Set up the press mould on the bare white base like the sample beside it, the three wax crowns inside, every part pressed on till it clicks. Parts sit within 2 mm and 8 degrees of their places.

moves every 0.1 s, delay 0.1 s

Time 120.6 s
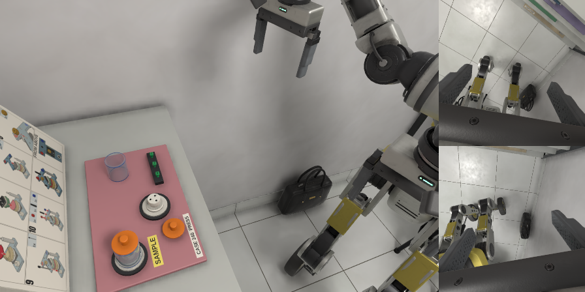C545 R539579394500600500434500575110e575537456 L572594309500600500434500575110e632554270

hold
B505500506
B518500521
L499501498 B532501539
R497501496 L498502496 B542502550
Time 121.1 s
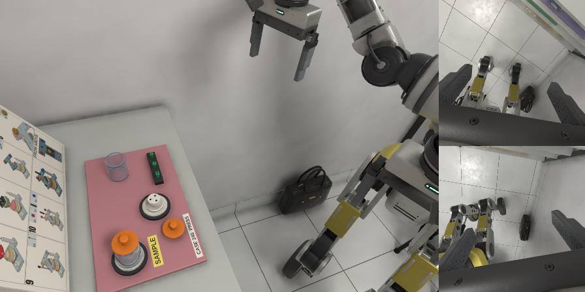C545 R533579383500600500429500571110e565537446 L571594300500600500430500571110e632554264

B543502550
B534501540
B518501522
hold
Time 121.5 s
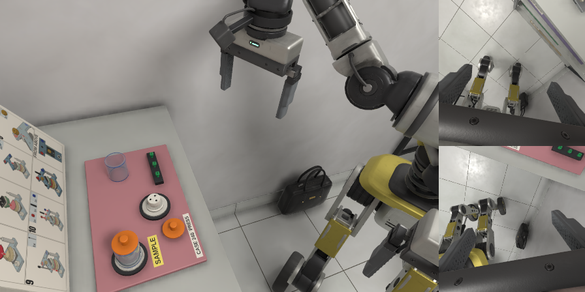C545 R521579357500600501421500562110e546536424 L570595279500600500421500562110e635554252

R502499504
R501500502 L500499502
hold
hold
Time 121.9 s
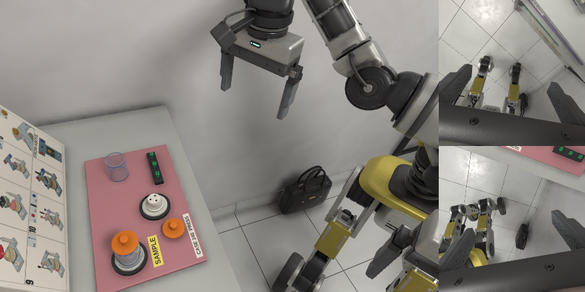C545 R522579358500600500422500562110e547537425 L570594280500600500422500562110e635554252

hold
R499501501500500500460
R493508501500498500460
R486517503500496500460
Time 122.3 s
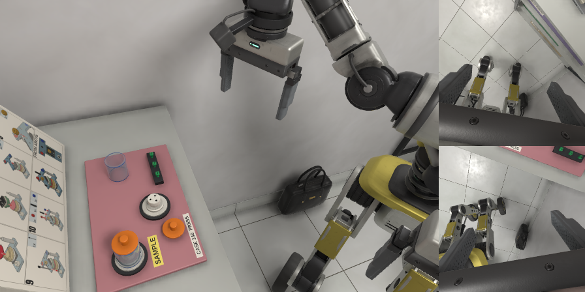C545 R522580359500600500421500562093e547537425 L570594280500600500422500562110e635554252

R478527505500493500460
R472534506500491500460
R467540507500491500460
R465543508500491500460
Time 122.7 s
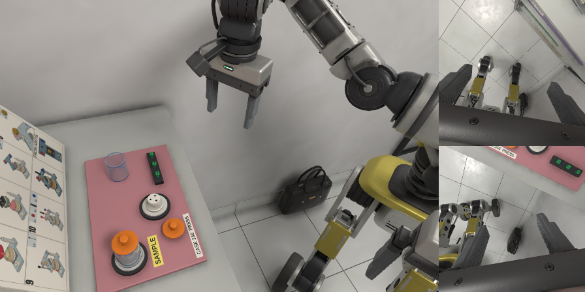C545 R510595361501600500414500551047e539547427 L570594280500600500422500562110e635554252

R464544508500491501472e486522499
R464544508500491501500e487521498
R464544508500491501500e486522496
R464544508500490501500e486524495
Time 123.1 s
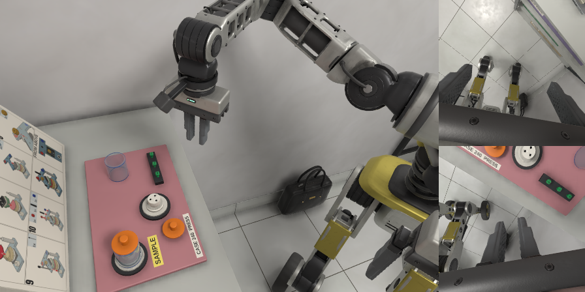C545 R494614365500600500408500539019e532558426 L570594280500600500422500562110e635554252

R464544508500490500500e485528493
R465544508500491500500e485535492
R469541507500491501500
R473535506500491501500
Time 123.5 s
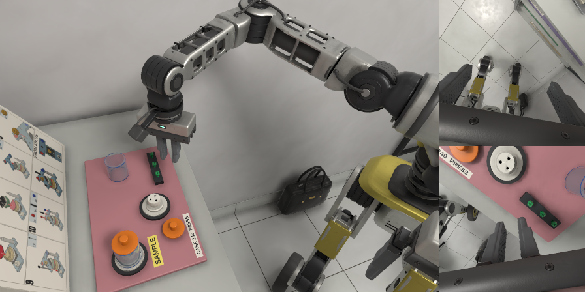C545 R479633368501600500403501525019e526573423 L570594280500600500422500562110e635554252

R481526504500492501500
R489519503500494501500
R494508501
hold
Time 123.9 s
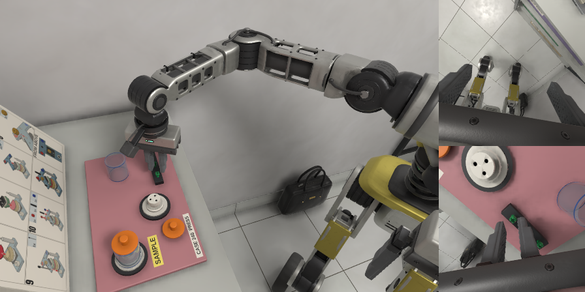C545 R474642369500600500401500516019e525586421 L570594280500600500422500562110e635554252

hold
hold
R500506499
R500512499
R500513500
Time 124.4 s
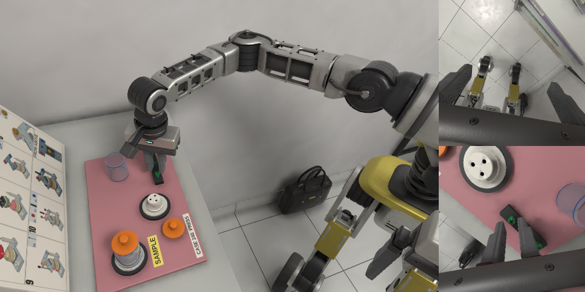C545 R473643369500600500401500516019e525587420 L570594280500600500422500562110e635554252

R500510501
R500506500
R500503500
hold
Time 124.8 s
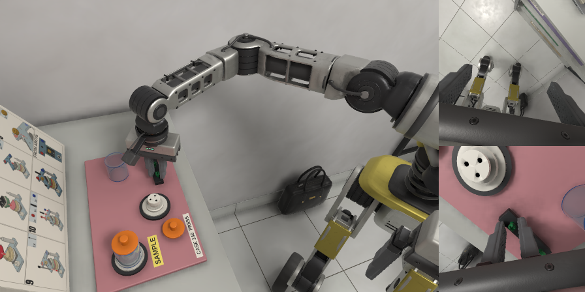C545 R474647369500600500401500516019e525589420 L570594280500600500422500562110e635554252

R500500500
hold
R500500500500500500481
hold
hold
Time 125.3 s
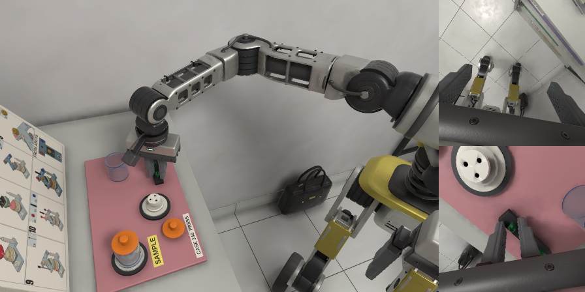C545 R474647369500600500401500516009e525589420 L570594280500600500422500562110e635554252

hold
R500496500
R500490500
R500485493
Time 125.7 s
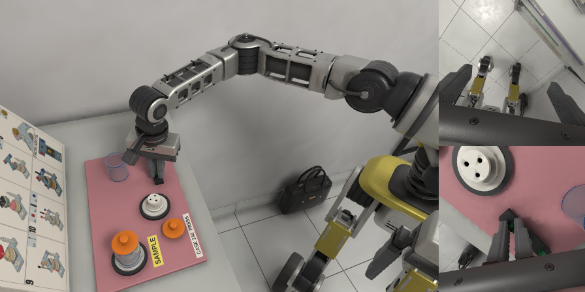C545 R474645369500600500401500516009e525588420 L570594280500600500422500562110e635554252

R502484481
R503486469
R503485463
R503488466
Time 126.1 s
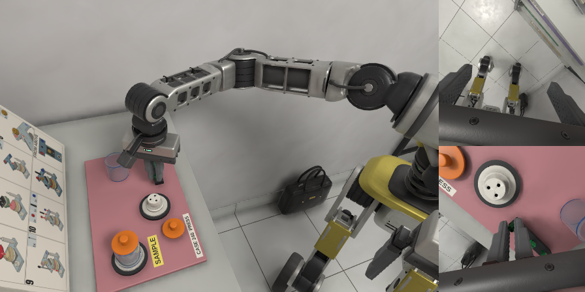C545 R475639358500600500401500516009e521599411 L570594280500600500422500562110e635554252

R502496475e493505480
R501501486e496498491
R500501494e498498496
hold
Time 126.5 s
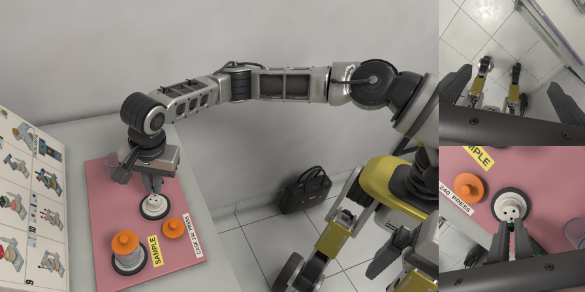C545 R475638350500600500401500516009e519600405 L570594280500600500422500562110e635554252

hold
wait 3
R500500501
hold
hold
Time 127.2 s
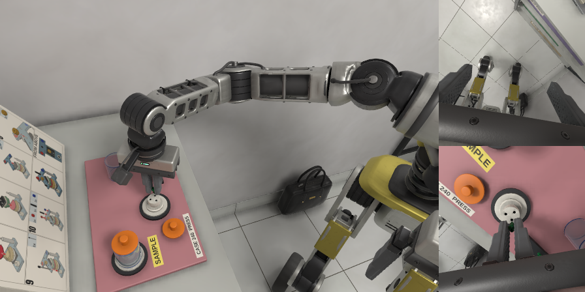C545 R475638350500600500401500516009e519600405 L570594280500600500422500562110e635554252

hold
R500503500
R500506500
R500507500
R500507500
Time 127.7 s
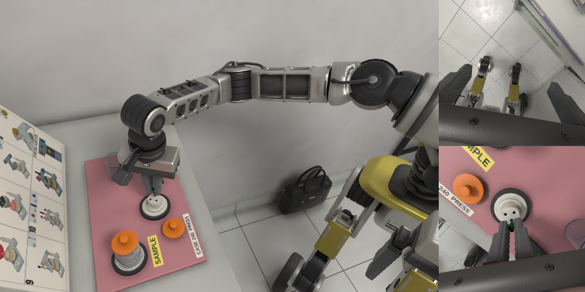C545 R475639350500600500401500516009e520600405 L570594280500600500422500562110e635554252

R501508500
R500508500
R500508500
R500510500
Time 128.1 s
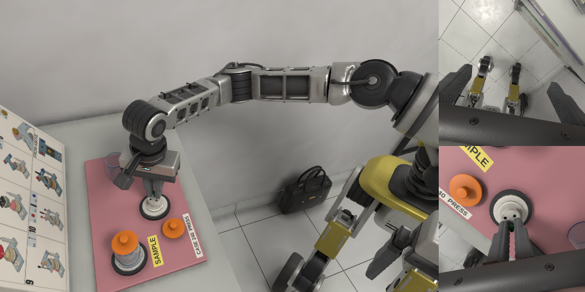C545 R475641350499600499401499516009e520601406 L570594280500600500422500562110e635554252

R500511500
hold
hold
R500504500
R500498500
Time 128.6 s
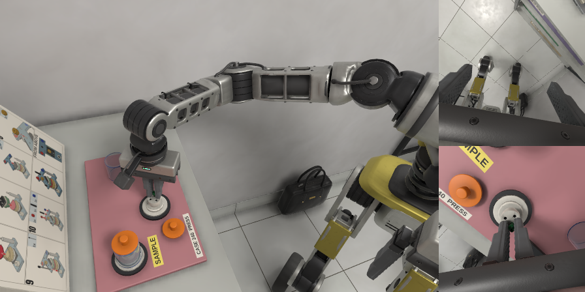C545 R475641350499600499401499516009e520601406 L570594280500600500422500562110e635554252

R500497500
hold
hold
R500499500
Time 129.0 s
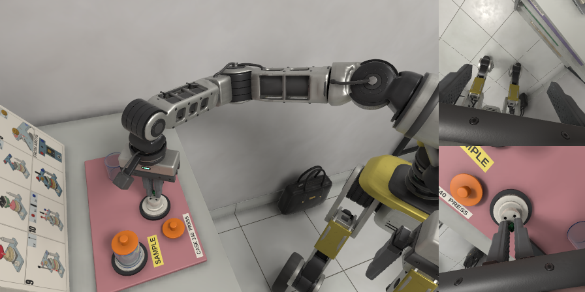C545 R475641350500600500401500516009e520601405 L570594280500600500422500562110e635554252

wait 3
R500502500
R500504500500500500510
R500503500500500500509
hold
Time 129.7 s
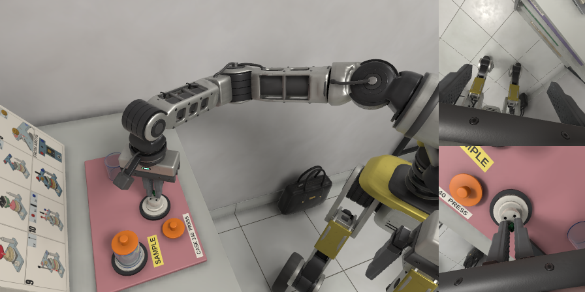C545 R475642350500600500401500516019e520601405 L570594280500600500422500562110e635554252

hold
R500499500
R500493500
R500487501
R498481509
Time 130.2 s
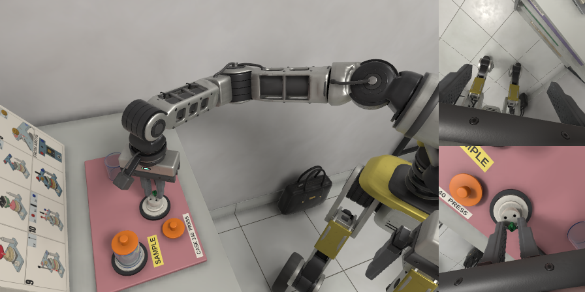C545 R475640350500600500401500516018e520601405 L570594280500600500422500562110e635554252

R496481519
R494492533
R492505543
R492513544
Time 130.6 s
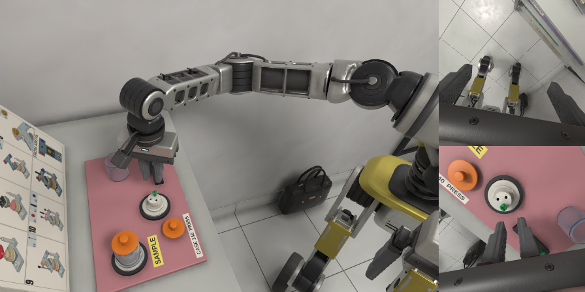C545 R473635361500600500401500516018e522592415 L570594280500600500422500562110e635554252

R493517538
R495517526
R497514515
R499508507
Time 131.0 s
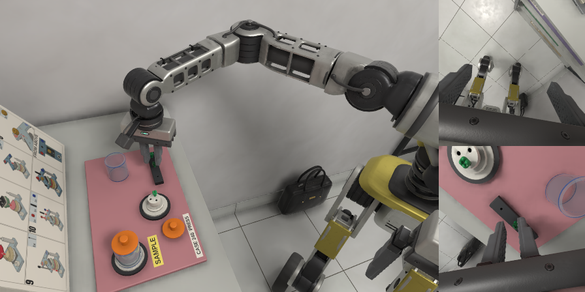C545 R470642375500600500401500516018e525578422 L570594280500600500422500562110e635554252

hold
hold
R500500500
R500501500
R500505499
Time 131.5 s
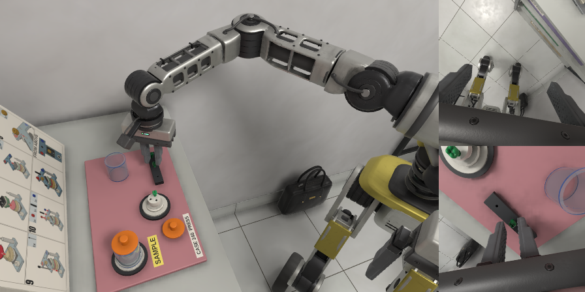C545 R470643376500600500401500516018e525577422 L570594280500600500422500562110e635554252

R500509499
R500510500
R500509500
R500505500
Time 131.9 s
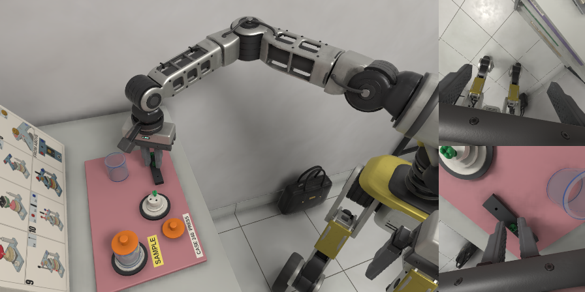C545 R470646376500600500401500516018e525579422 L570594280500600500422500562110e635554252

R499502500
hold
R500501500500500500482
hold
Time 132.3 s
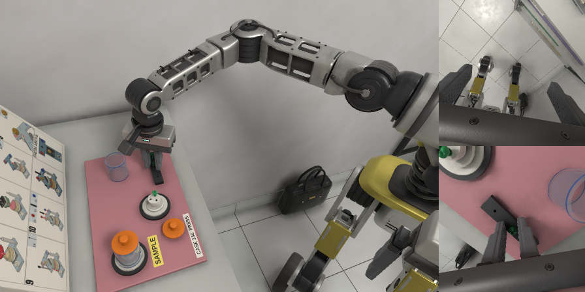C545 R470647376500600500401500516018e525581422 L570594280500600500422500562110e635554252

hold
R500500500
R500496500
R500490500
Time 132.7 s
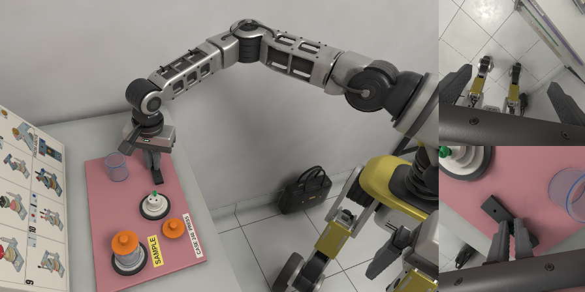C545 R470647376500600500401500516009e525580422 L570594280500600500422500562110e635554252

R501484494
R503481484
R505480474
R507478467
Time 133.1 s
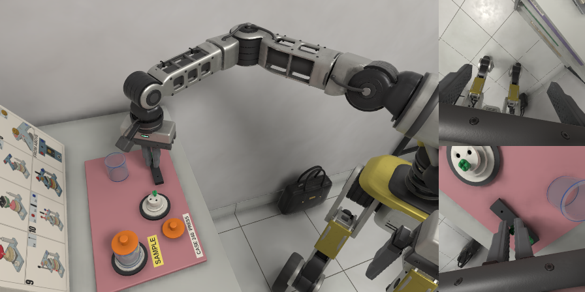C545 R471639370500600500401500516009e524587420 L570594280500600500422500562110e635554252

R508477462
R508480458e486520465
R507490460e488511468
R506504465e492510474
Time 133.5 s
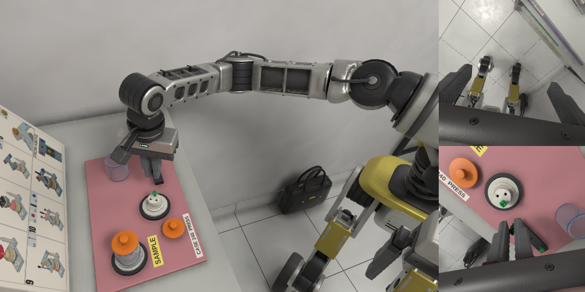C545 R475631353500600500401500516009e519597406 L570594280500600500422500562110e635554252

R505514475
R502518487
R500513497
R500506500
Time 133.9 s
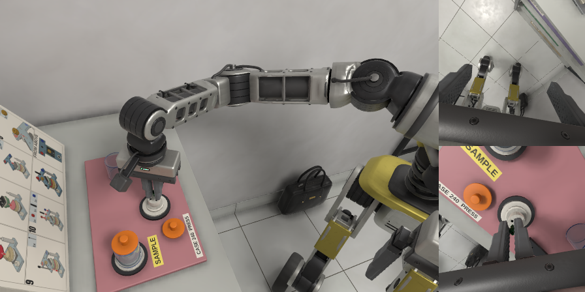C545 R476637346500600500401500516009e518600401 L570594280500600500422500562110e635554252

hold
hold
R501503500
R501506501
R500507501
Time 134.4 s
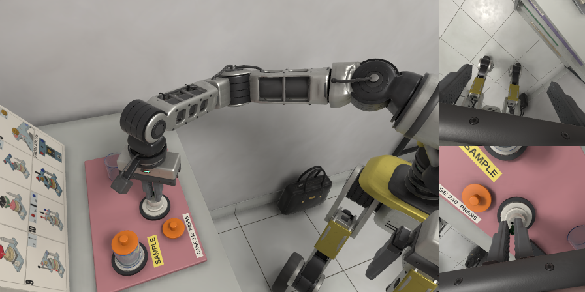C545 R476639346500600500401500516009e518601402 L570594280500600500422500562110e635554252

R500507500
R500508500
R500508500
R500508500
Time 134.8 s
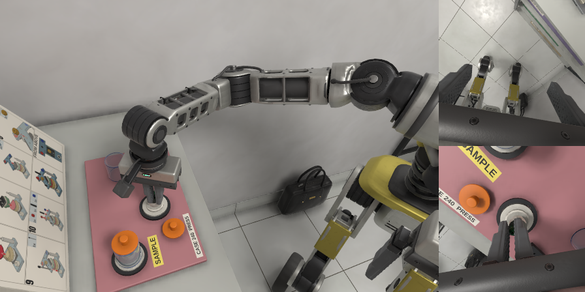C545 R476641346500600500401500516009e519601403 L570594280500600500422500562110e635554252

R500511500
R500511500
hold
hold
R500504500
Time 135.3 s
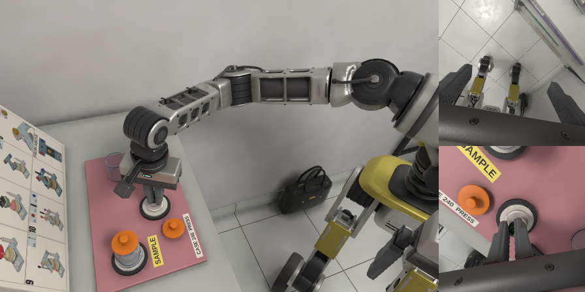C545 R476641346499600499401499516009e519601403 L570594280500600500422500562110e635554252

R500498500
R500497500
hold
hold
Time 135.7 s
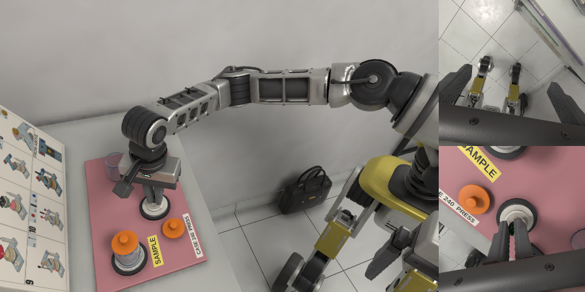C545 R476641346500600500401500516009e519601402 L570594280500600500422500562110e635554252

R500499500
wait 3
R500499500
hold
hold
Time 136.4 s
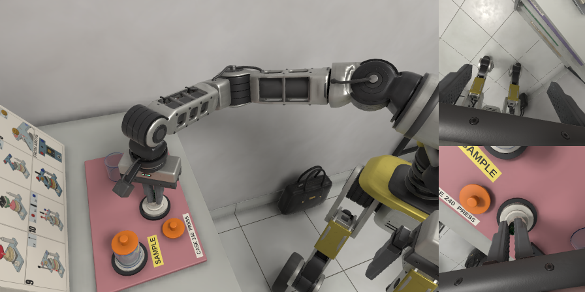C545 R476640346500600500401500516009e519601402 L570594280500600500422500562110e635554252

hold
R500502499
R500504499500500500510
R500503500500500500509
hold
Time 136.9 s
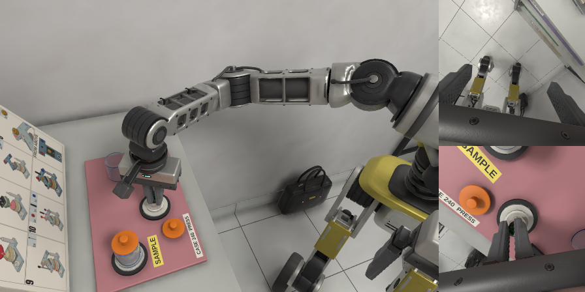C545 R476641346500600500401500516018e519601402 L570594280500600500422500562110e635554252

hold
R500499500
R500494500
R500486500500501500500
R500477503500506499500
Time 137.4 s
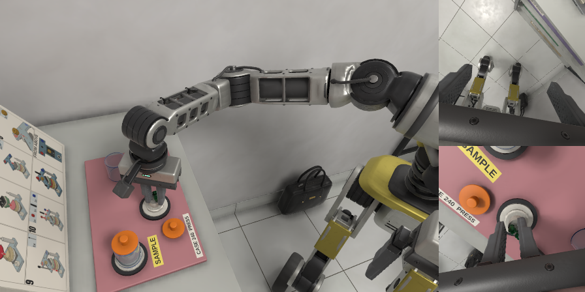C545 R476640346500600500401500516018e519601402 L570594280500600500422500562110e635554252

R498472508500512499500e497483504
R494474522500519500500
R491481536500524500500
R490495543500526500500
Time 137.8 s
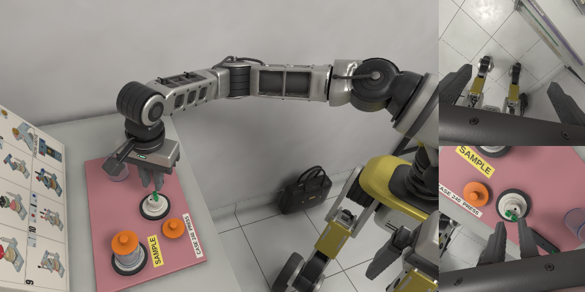C545 R475629350500600500406500533018e518595405 L570594280500600500422500562110e635554252

R489507545500527500500
R488516544500527500500
R489520542500526500500
R490523538500526500500
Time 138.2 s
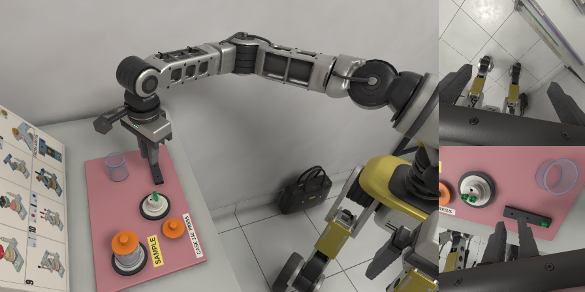C545 R470632372500600500430500571018e524582421 L570594280500600500422500562110e635554252

R492523533500526500500
R494519523500523500500
R496514514500517500500
R499508506501509500500
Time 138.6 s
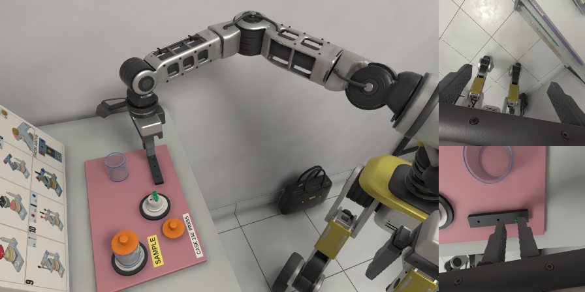C545 R466641384500600500460500592018e526576423 L570594280500600500422500562110e635554252

R500503502
R500500500500500500500
R500500500
hold
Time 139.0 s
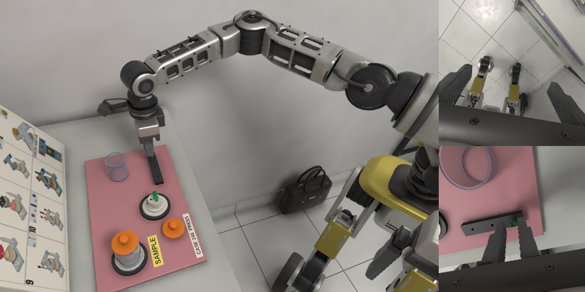C545 R466643385500600500465500594018e526576423 L570594280500600500422500562110e635554252

R500501500
R500505500
R500509500
R500510500
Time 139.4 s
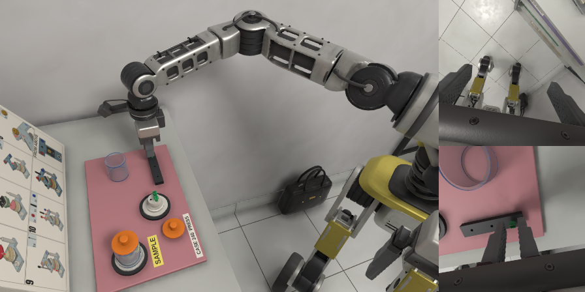C545 R466644385500600500465500594018e526576423 L570594280500600500422500562110e635554252

R500508500
R500505500
R500503500
hold
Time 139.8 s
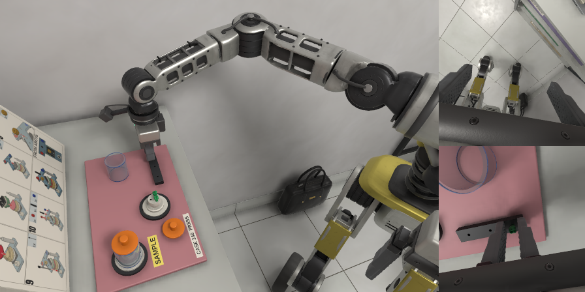C545 R466647385500600500465500594018e526577423 L570594280500600500422500562110e635554252

hold
R500500500500500500482
hold
hold
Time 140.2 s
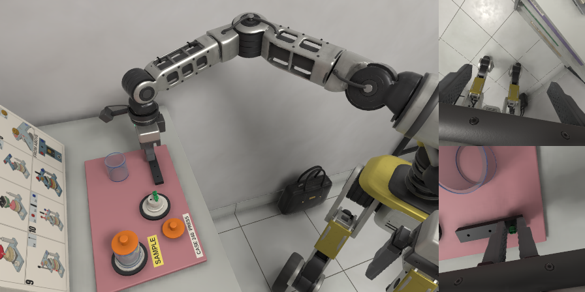C545 R466647385500600500465500594009e526577423 L570594280500600500422500562110e635554252

hold
R500499500
R500493500
R500486497
R502483487
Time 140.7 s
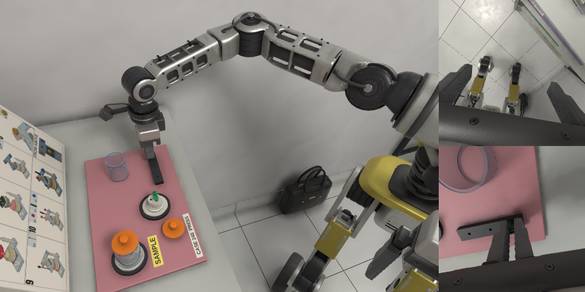C545 R466644385500600500465500594009e526577423 L570594280500600500422500562110e635554252

R504482474
R505480462
R506479455
R507481452
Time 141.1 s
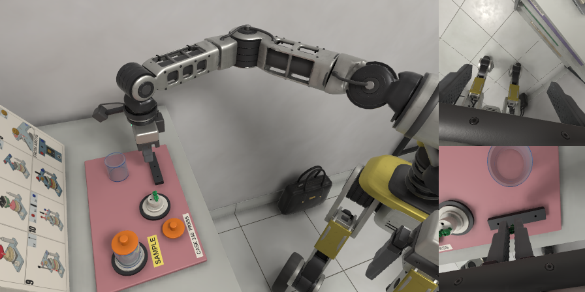C545 R468636370500600500465500594009e523588417 L570594280500600500422500562110e635554252

R508485451
R507495454
R506506460
R504514475
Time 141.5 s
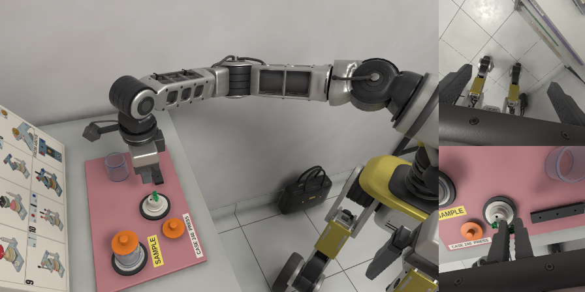C545 R471633350500600500465500594009e518598402 L570594280500600500422500562110e635554252

R502516489e500504496
R500511498
hold
R500501500
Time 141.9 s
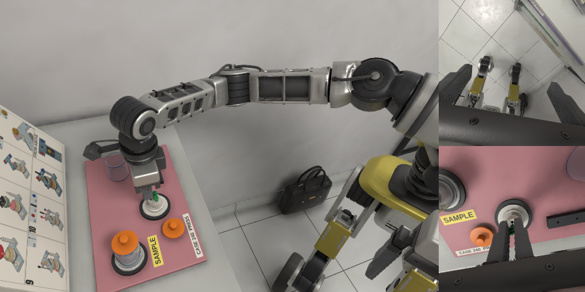C545 R472637347500600500465500594009e518599400 L570594280500600500422500562110e635554252

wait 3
R501502500
R501505500
R501507500
R500508500
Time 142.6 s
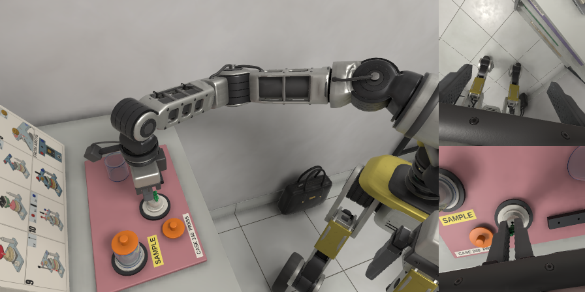C545 R472639347500600500465500594009e518600401 L570594280500600500422500562110e635554252

R500507500
R500508500
R500508500
R500510500
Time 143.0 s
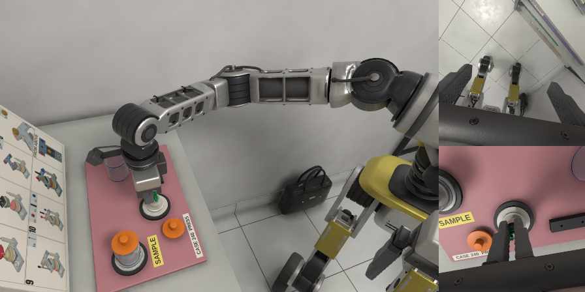C545 R472641347500600500465500594009e518600401 L570594280500600500422500562110e635554252

hold
hold
hold
R500503500
R500498500
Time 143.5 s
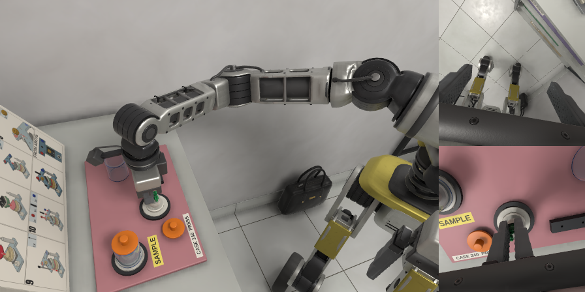C545 R472641347499600499465500594009e518600401 L570594280500600500422500562110e635554252

R500496500
hold
hold
hold
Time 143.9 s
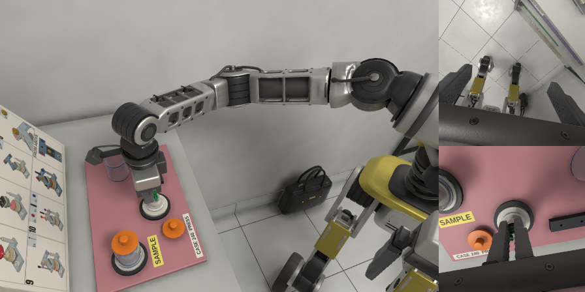C545 R472640347500600500465500594009e518600401 L570594280500600500422500562110e635554252

R500502500
R500503500500500500510
R500503500500500500509
hold
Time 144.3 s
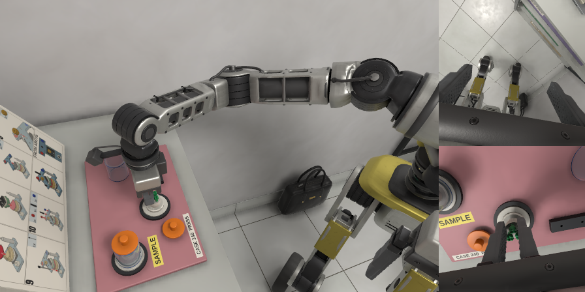C545 R472641347500600500465500594019e518600401 L570594280500600500422500562110e635554252

hold
R500499500
R500493500
R500486501
R497477503
